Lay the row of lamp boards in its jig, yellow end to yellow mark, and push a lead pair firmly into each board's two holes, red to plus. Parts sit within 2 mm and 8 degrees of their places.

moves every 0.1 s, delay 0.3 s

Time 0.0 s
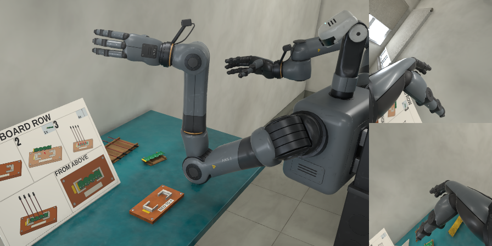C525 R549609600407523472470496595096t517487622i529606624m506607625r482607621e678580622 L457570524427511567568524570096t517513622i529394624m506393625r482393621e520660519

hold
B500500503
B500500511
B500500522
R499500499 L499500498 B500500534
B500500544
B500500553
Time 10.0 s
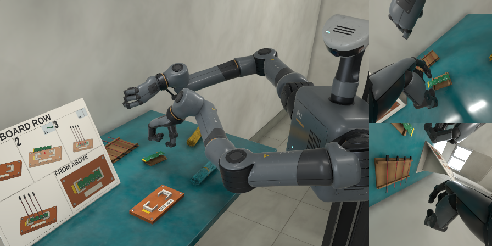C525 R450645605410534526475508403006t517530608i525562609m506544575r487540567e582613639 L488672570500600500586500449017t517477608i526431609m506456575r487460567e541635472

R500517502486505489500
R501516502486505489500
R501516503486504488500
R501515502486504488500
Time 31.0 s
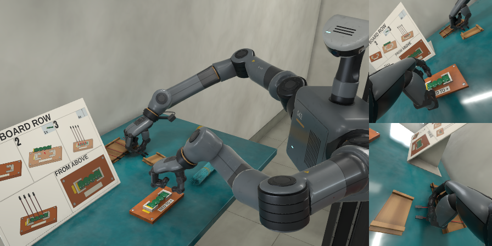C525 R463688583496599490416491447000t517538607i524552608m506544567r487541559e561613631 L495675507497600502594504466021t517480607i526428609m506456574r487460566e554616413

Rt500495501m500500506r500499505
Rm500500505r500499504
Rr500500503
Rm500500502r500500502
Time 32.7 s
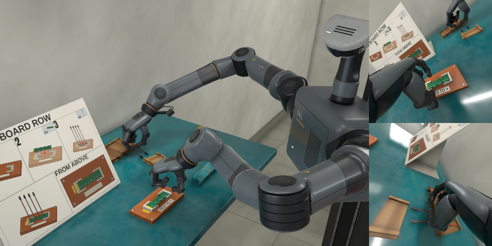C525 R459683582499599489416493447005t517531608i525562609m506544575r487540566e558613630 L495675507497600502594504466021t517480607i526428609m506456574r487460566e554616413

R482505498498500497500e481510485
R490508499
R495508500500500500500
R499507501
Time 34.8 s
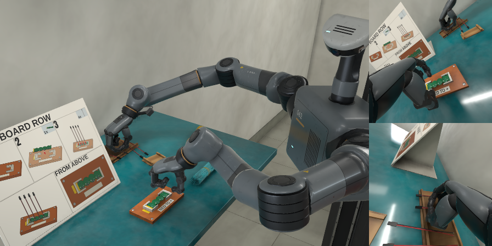C525 R449686580506599485416497446000t517537607i524549608m506544572r487540564e547618622 L495676507497600502594504466021t517480607i526428609m506456574r487460566e554616413

R513503492502501504500t501504498m500500497r500500497
R512504494503501505500i500496497m500500497r500500497
R511504494503500506500
R508503495502500505500t500502499i500498498
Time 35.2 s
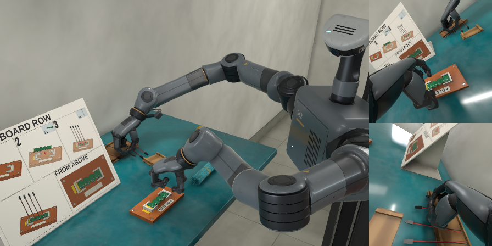C525 R455686577503599487416495446000t517538607i524549609m506544569r487540561e551616625 L495675507497600502594504466021t517480607i526428609m506456574r487460566e554616413

R504501498501500502500t500500501i500500501m500500502r500500502
Rt500499500i500501500m500500502r500500502
Rt500498500i500502500
Rt500497500i500503500
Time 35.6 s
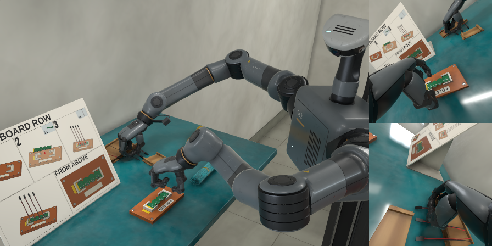C525 R458688575495599490416491447000t517538607i524549609m506544567r487540559e555613628 L495675507497600502594504466021t517480607i526428609m506456574r487460566e554616413

Rt500496500i500503501
Rt500491501i501511500m500500502r500500502
Rt500491501m500500504r500500504
Rt500496500m500500505r500500505
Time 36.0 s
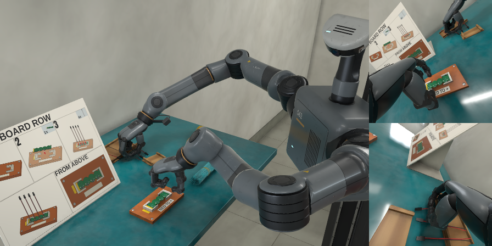C525 R458688575496599490416491447000t517535607i524552609m506544569r487540560e555613628 L495675507497600502594504466021t517480607i526428609m506456574r487460566e554616413

Rt500501499
R500495500m500500502r500500502
R500485500t500502500r500500501
R500483500
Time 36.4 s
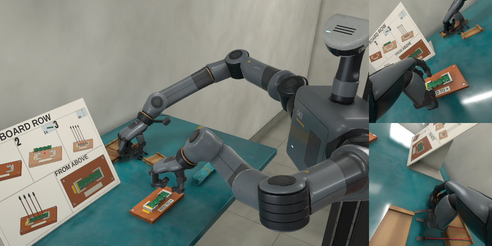C525 R458688575496599490416491447008t517528608i525562609m506544573r487540565e555613628 L495675507497600502594504466021t517480607i526428609m506456574r487460566e554616413

R500490500
hold
hold
hold
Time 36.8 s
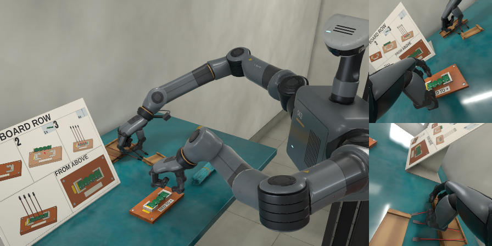C525 R459683575496599490416491447005t517531607i525562609m506544574r487540566e556611628 L495675507497600502594504466021t517480607i526428609m506456574r487460566e554616413

hold
hold
R500500499
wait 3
R485500499499500498500
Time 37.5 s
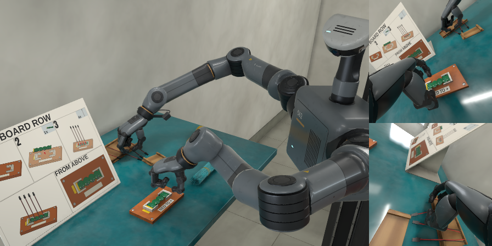C525 R458683575496599490416491447005t517531607i525562609m506544574r487540566e556611628 L495675507497600502594504466021t517480607i526428609m506456574r487460566e554616413

R471501498497500495500
R466502498497499494500
R470504499498499495500
R478505498498500496500
R486506499
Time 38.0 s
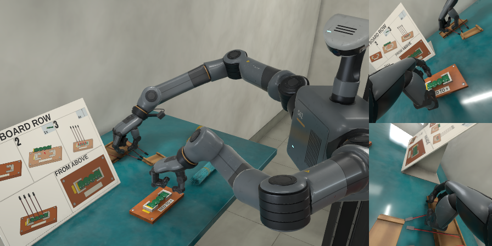C525 R451683574501599487416494447005t517531607i525562609m506544574r487540566e547616622 L495675507497600502594504466021t517480607i526428609m506456574r487460566e554616413

R493508500500500499500
R497509500
hold
R500501500
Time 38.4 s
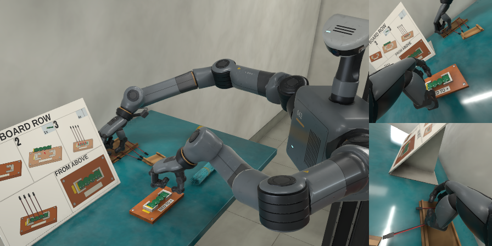C525 R442685573506599485416497446005t517531607i525562609m506544574r487540566e541621616 L495675507497600502594504466021t517480607i526428609m506456574r487460566e554616413

hold
hold
hold
hold
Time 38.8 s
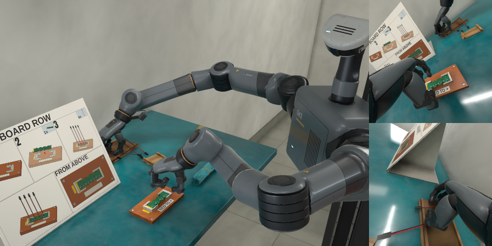C525 R442687573507599485416498446005t517531607i525562609m506544574r487540566e540621615 L495675507497600502594504466021t517480607i526428609m506456574r487460566e554616413

hold
hold
Rt500504500i500495500
hold
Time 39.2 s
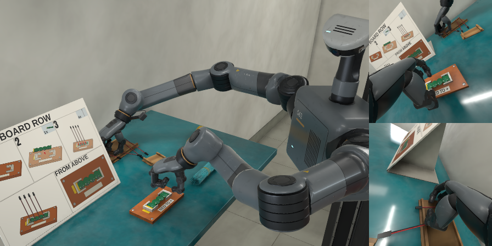C525 R442688573507599485416498446005t517531607i525562609m506544574r487540566e540621615 L495675507497600502594504466021t517480607i526428609m506456574r487460566e554616413

Ri500495500
Rt500503500i500495500
Ri500495500
Rt500503500i500495500
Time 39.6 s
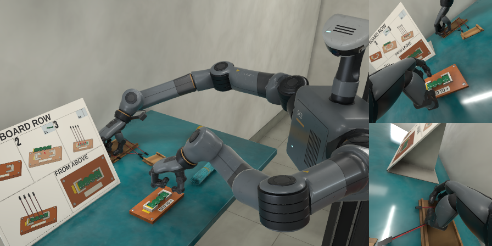C525 R442688573507599485416498446000t517534608i525558609m506544574r487540566e540621615 L495675507497600502594504466021t517480607i526428609m506456574r487460566e554616413

Rt500504500
Rt500504500i500498500
R501498500t500500499
R501496499t501501498i500497498m500500499r500500499
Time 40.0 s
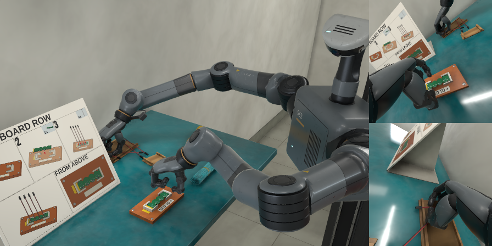C525 R442687573507599485416498446000t517536608i524552609m506544574r487540566e541621615 L495675507497600502594504466021t517480607i526428609m506456574r487460566e554616413

R505495497t501502498i500496497m500500497r500500497
R512496493t501504499i500496498
R517498491500500501500m500500497r500500497
R518500491500500502500m500500497r500500497
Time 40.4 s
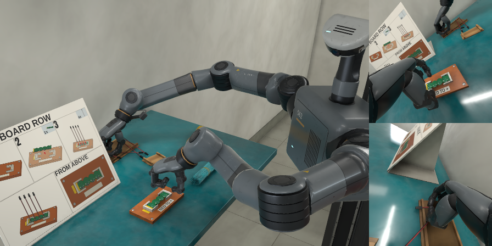C525 R442686572506599485416498446000t517538607i524550609m506544574r487540566e541620616 L495676507497600502594504466021t517480607i526428609m506456574r487460566e554616413

R516502492501500502500m500500497r500500497
R513504493502500503500m500500497r500501498
R511504493503501505500
R511504494503501506500
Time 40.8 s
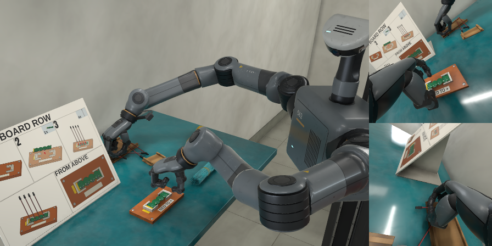C525 R448686569505599486416496446000t518539607i524550609m506544570r487540562e545617620 L495675507497600502594504466021t517480607i526428609m506456574r487460566e554616413

R509503495502500505500i500497498r500501499
R504501498501500503500t500499499i500502499m500500502r500500502
Rt500494500i501509500m500500506r500499505
R500500500t500492500i501511500m500500506r500499507
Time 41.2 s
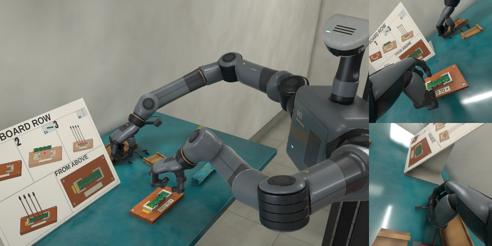C525 R453688567498599490416493447000t518539607i524550609m506544567r487541560e548614623 L495676507497600502594504466021t517480607i526428609m506456574r487460566e554616413

Rt500492501i501509501m500500505
Rt500496500r500500502
Rt500499500
hold
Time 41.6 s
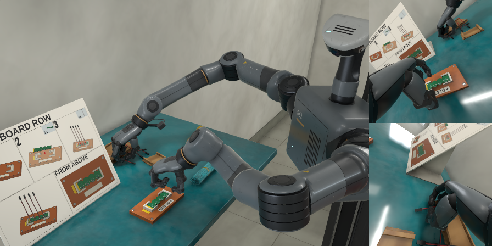C525 R454688566495599491416491447002t518533607i525559609m506544573r487540566e549614624 L495676507497600502594504466021t517480607i526428609m506456574r487460566e554616413

R500495500
R500486500
R500483500
hold
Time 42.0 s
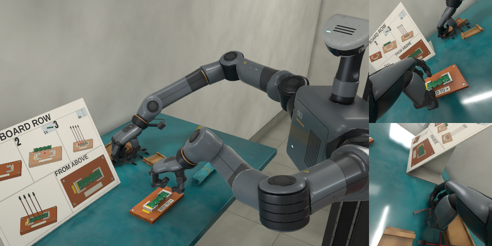C525 R454688566495599490416491447005t518530607i525562609m506544575r487541567e549614624 L495675507497600502594504466021t517480607i526428609m506456574r487460566e554616413

R500498500
hold
hold
R491492506499498498500
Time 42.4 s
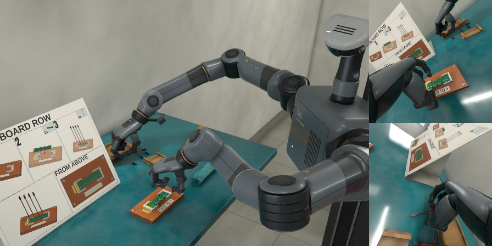C525 R455683566495599491416491447005t518531607i525562609m506544575r487541567e550611624 L495675507497600502594504466021t517480607i526428609m506456574r487460566e554616413

R481485513498496496500
R474486519496493494500
R472492521495491493500
R476496517495492493500
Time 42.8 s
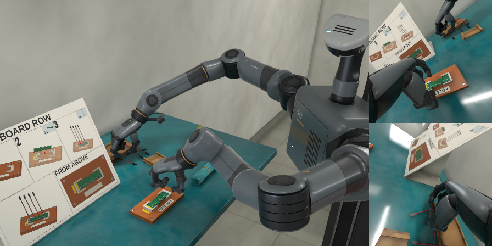C525 R452681568497599490417492445005t518531607i525562609m506544575r487541567e548613623 L495675507497600502594504466021t517480607i526428609m506456574r487460566e554616413

R482497512496494495500
R485498510497495496500
R485498511497495496500
R488498509498495496500
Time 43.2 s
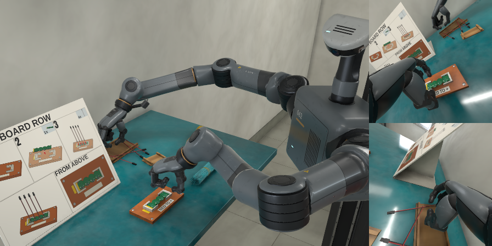C525 R441677575509598483424496436005t518531607i525562609m506544575r487541567e538621613 L495676507497600502594504466021t517480607i526428609m506456574r487460566e554616413

hold
R498499501
hold
hold
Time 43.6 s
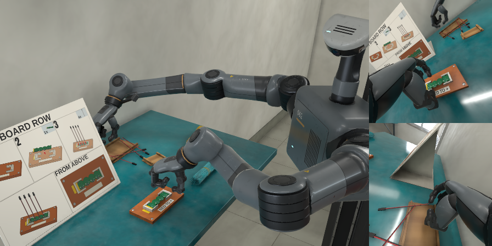C525 R436677579515597479428497430005t518531607i525562609m506544575r487541567e531626600 L495675507497600502594504466021t517480607i526428609m506456574r487460566e554616413

R500500501
R500500502 L499500501 B500500502
R501500503 L500500502500501500500 B500500505
R502500503500501500500 L501499503 B500500508
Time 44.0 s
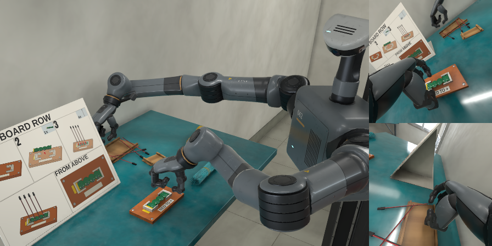C525 R436676579516597480428497430005t518531607i525562609m506544575r487541567e530627598 L495675507497600502594504466021t517480607i526428609m506456574r487460566e554616413

R502500504 L500500503500501500500 B500500510
R503500508500501500500 L500500505500501500500 B500500512
R504500511500502500500 L500500507500502500500 B500500514
R505500514500502500500 L499499509500502500500 B500500515
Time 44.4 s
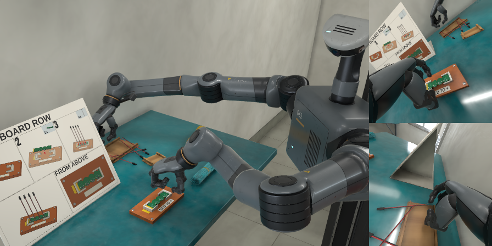C525 R435677577516597480429497430005t518531607i525562609m506544575r487541567e529626598 L495675506497600502594504466021t517480607i526428609m506456574r487460566e555616413

R507499517500503500500 L499499512500502500500 B500500517
R508500520500503500500 L500500514500503500500e493498509 B500500519
R508500521500503500500e511493518 L500500514500504500500 B500500520
R508500523500503500500e510493517 L499500515500504500500 B500500522
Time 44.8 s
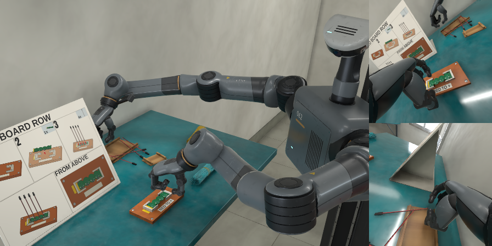C525 R434677575516597480430497429005t518531607i525562609m506544575r487541567e528626599 L495675504497600501594503467021t517480607i526428609m506456574r487460566e557616412

R509498525499504500500e512494518 L499499516500503500500 B500500522
R510500526500504500500e513497519 L499500518501504500500 B500500523
R510500528500504500500 L499500520501504500500 B500500523
R511500529500504500500 L499500520500504500500 B500500524
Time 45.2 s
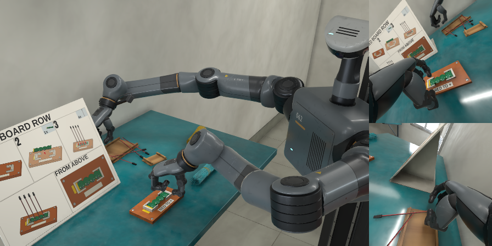C525 R434677572516597481431497428005t518531607i525562609m506544575r487541567e527623601 L495675502497600501595503468021t517480607i526428609m506456574r487460566e561616412

R511499530500505500500 L499499520500505500500 B500500524
R511499530500505500500 L499499520500505500500 B500500524
R511500530500504500500 L499500521500504500500 B500500523
R511500529500504500500 L499500521500504501500 B500500523
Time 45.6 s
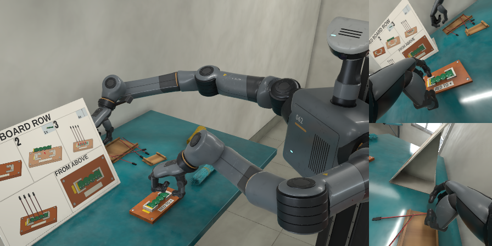C525 R433677571516597481431497427005t518531607i525562609m506544575r487541567e527621603 L495675501497600502595503469021t517480607i526428609m506456574r487460566e564617413

R510500530500505500500 L499500520500505501500 B500500522
R510499529500505500500 L498500519500505500500 B500500520
R510499527500504500500 L499500519500504500500 B500500518
R510500526500503500500 L499499518500504500500e491497513 B500500517
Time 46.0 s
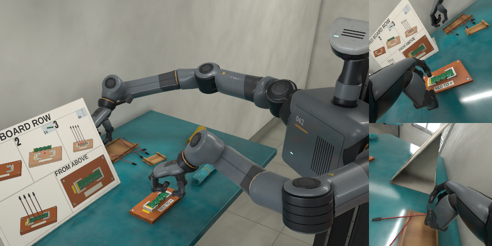C525 R433677571516597481431497427005t518531607i525562609m506544575r487541567e526619604 L495675501497600501595503469021t517480607i526428609m506456574r487460566e567617415

R509500525500503500500 L499499517501504500500e492496511 B500500516
R508499522500503500500 L499500515501503500500 B500500513
R507500519500503499500 L500501513500503500500 B500500511
R506499518500503500500 L499499512 B500500509
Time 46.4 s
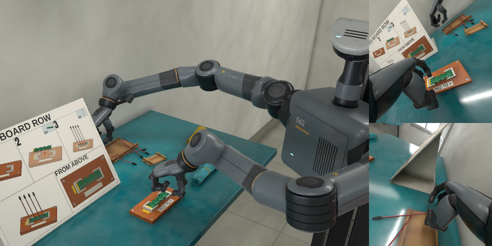C525 R434676572516597481431497428005t518531607i525562609m506544575r487541567e527616605 L495675502497600501595503468021t517480607i526428609m506456574r487460566e569616417

R505500515500502500500 L499500510500502500500 B500500507
R505500512500502500500 L500500508500502500500 B500500504
R504500509 L500500506500502501500
R503499507500501500500 L500499505
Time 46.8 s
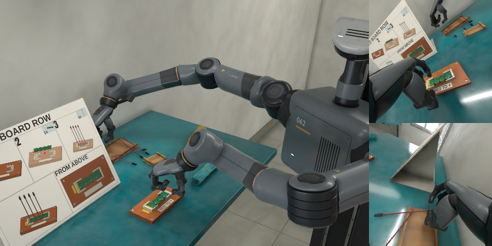C525 R434676575516597480430497429005t518531607i525562609m506544575r487541567e527615605 L495675504497600502595503468021t517480607i526428609m506456574r487460566e569617419

R502500506 L500500504
R502500504500501500500
R501500501 L500500501
hold
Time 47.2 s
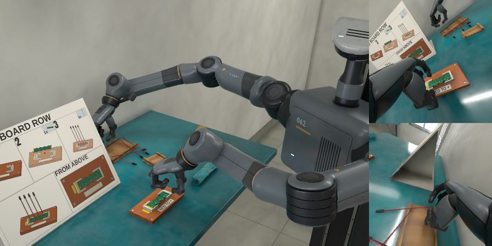C525 R435676577515597480429497429005t518531607i525562609m506544575r487541567e528614606 L495675505497600502594504466021t517480607i526428609m506456574r487460566e569617420

hold
hold
R496508493
R492516487
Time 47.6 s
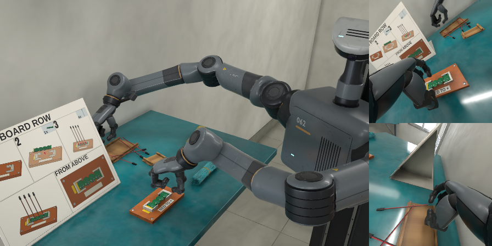C525 R436677578515597480428497430005t518531607i525562609m506544575r487541567e529614607 L495675506497600502594504466021t517480607i526428609m506456574r487460566e569617420

R492519487
R494515491
R498512496500500500500
R500508499
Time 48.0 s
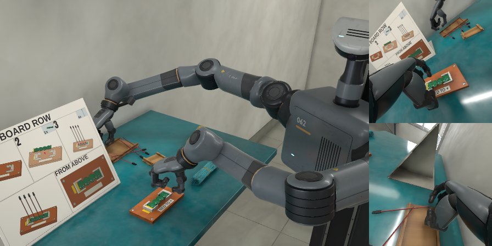C525 R434681575515597480428497430005t518531607i525562609m506544575r487541567e527617605 L495675506497600502594504466021t517480607i526428609m506456574r487460566e568617420

R500505500
hold
hold
hold
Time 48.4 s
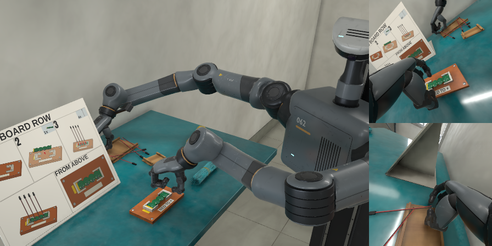C525 R433686573516597480429497430005t518531607i525562609m506544575r487541567e525620603 L495675506497600502594504466021t517480607i526428609m506456574r487460566e568617420

R500499499
Rt500503500i500497499
Rt500505500i500495499
Rt500505500i500495500
Ri500496500
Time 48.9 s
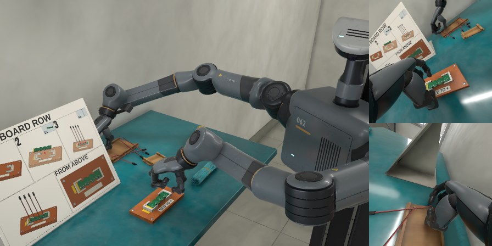C525 R432686573516597480428497430005t518531607i525562609m506544575r487541567e525620603 L495675506497600502594504466021t517480607i526428609m506456574r487460566e568617420

Rt500502500i500495500
Rt500502500i500495500
Rt500503500i500495500
Rt500504500
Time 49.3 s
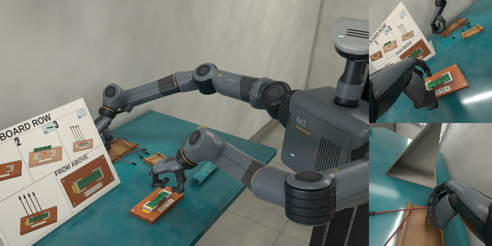C525 R432686573516597480428497430000t518536607i525555609m506544575r487541567e525620603 L495675506497600502594504466021t517480607i526428609m506456574r487460566e568617420

Rt500501499i500499498
Rt501502498i500497497m500500497r500500498
R500499500r500500497
R500493500t501503499i500495498m500500497r500500497
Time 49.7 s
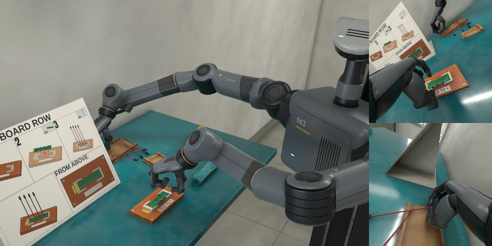C525 R432686573516597480428497430000t517538608i524553610m506544575r487541567e525620603 L495675506497600502594504466021t517480607i526428609m506456574r487460566e568617420

R500488500m500500497r500500497
R501490500m500500497r500500497
R501496499m500500497r500500497
hold
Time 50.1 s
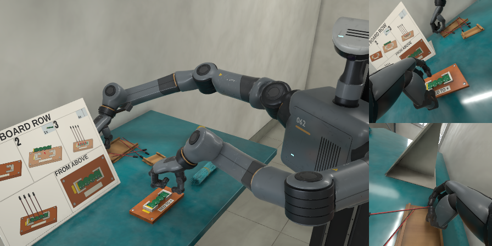C525 R432684573516597480428497430000t517538607i524552609m506544571r487541564e525620603 L495675506497600502594504466021t517480607i526428609m506456574r487460566e568617420

Rm500500498r500501498
hold
Lt500502504i500496505
Lt500510512i501486513
Lt500523515i502475514
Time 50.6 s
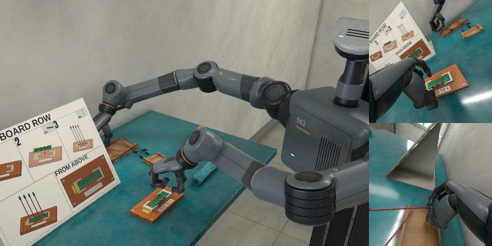C525 R432682573516597480428497430000t517538607i524552610m506544567r487541559e526619603 L495675506497600502594504466021t517480607i526428609m506456574r487460566e568617420

Lt500527510i502473508
Lt500522502
Li501493499
hold
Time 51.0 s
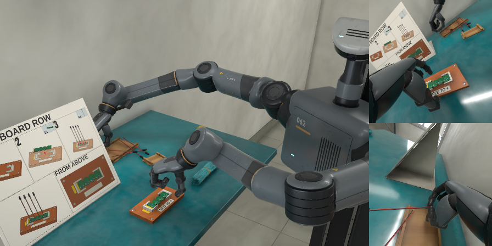C525 R432682573516597480428497430000t517538607i524552610m506544567r487542559e526619603 L495675506497600502594504466056t516501623i528402624m506456574r487460566e568617420

hold
hold
hold
hold
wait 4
